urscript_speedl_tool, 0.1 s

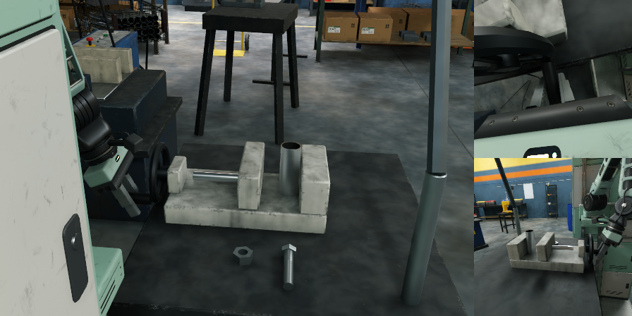R -193 513 847, 42 90 6, -10 11 -99, 22. Camera 525, 1 43 90, 100 -1 0

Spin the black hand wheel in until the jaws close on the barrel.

speedl(in_tool([-0.036, -0.156, 0.087, 0.00, 0.00, 0.00]), a=5)
rq_move(214)
